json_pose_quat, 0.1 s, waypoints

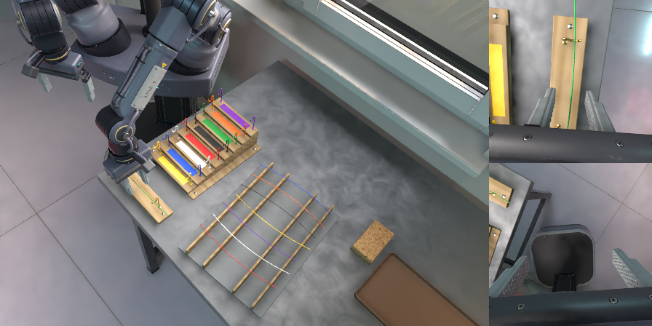R 376 -84 194, 0 0 -100, 0 -100 0, 110. L 525 139 58, 7 11 -99, 84 -55 0, 39. Camera 1032 468 1001, -57 -6 -82, -22 97 8
{"right": {"position": [0.376, -0.084, 0.194], "rotation": [0.000, 1.000, 0.000, -0.001], "gripper": 0.110}, "left": {"position": [0.525, 0.139, 0.058], "rotation": [0.031, -0.879, -0.473, -0.055], "gripper": 0.039}}

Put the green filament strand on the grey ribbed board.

{"right": {"position": [0.377, -0.085, 0.193]}, "left": {"position": [0.525, 0.138, 0.058], "rotation": [0.033, -0.878, -0.473, -0.061], "gripper": 0.000}}
